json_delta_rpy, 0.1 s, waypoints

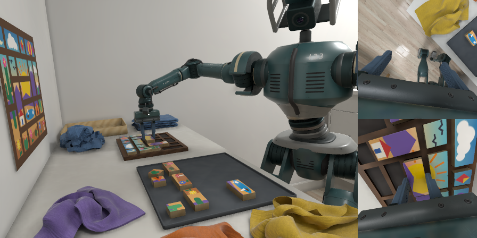R 277 -595 46, 0 0 -100, 87 -49 0, 36. L 394 283 295, 0 0 -100, 0 -100 0, 110. Base. Camera 1042 314 338, -72 -67 -18, -67 74 -6

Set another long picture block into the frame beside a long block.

{"right": {"position": {"x": 0.0, "y": 0.0, "z": -7.1}, "rotation": {"roll": 0.1, "pitch": 0.2, "yaw": -0.5}, "grip": 0.29}, "left": {"position": {"x": 0.3, "y": 0.4, "z": 0.4}}, "base": {"forward": -0.1, "left": 0.1, "turn_left": 0.0}}
